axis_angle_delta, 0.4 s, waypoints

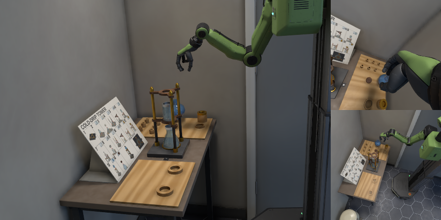R 530 -284 362, 0 0 -100, 88 -47 0, 30, tips 15 25 124, 24 70 125, 6 69 125, -10 40 66. Base. Camera 426 1582 780, 12 -94 -32, -99 -9 -8

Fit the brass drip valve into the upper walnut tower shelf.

position: 0.0 0.0 0.0; rotation: -0.05 -0.10 0.99 0.5; gripper: 3.0; thumb: 0.0 -0.1 0.0; index: 0.0 0.0 0.0; middle: 0.0 0.0 0.0; ring: 0.0 0.0 0.0
base: 0.8 -0.1 -10.3
